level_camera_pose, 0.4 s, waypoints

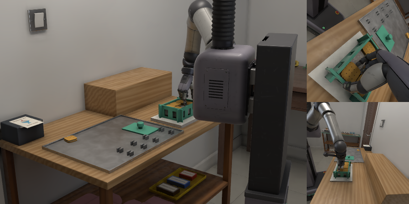R 154 546 1765, 21 94 26, -59 33 -74, 30, tips 13 10 104, 12 68 105, 6 37 62, -8 34 55. Base. Camera 1421, 0 30 95, 100 1 0
R538636691521594526441533426030t500500500i500500500m500500500r500500500 B500500500

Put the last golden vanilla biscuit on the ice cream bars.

R537631690520594527441533426029i500499500r500500501
